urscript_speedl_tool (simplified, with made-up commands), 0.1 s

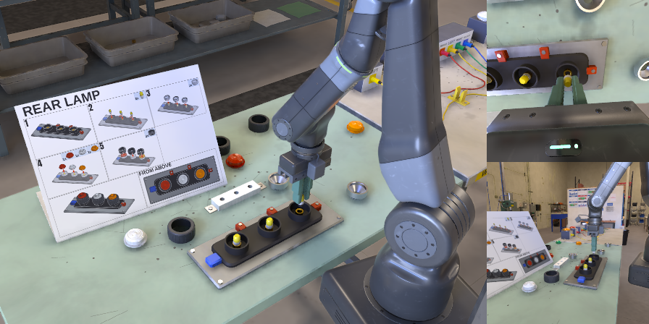R 147 761 901, 0 100 0, 79 0 61, 13. Base. Camera 1700, 1 60 80, 100 -2 0

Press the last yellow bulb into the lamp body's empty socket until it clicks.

speedl(in_tool([-0.002, -0.001, 0.032, 0.00, 0.00, 0.00]), a=5)
rq_move(235)
set_base([0.000, 0.000, 0.00])
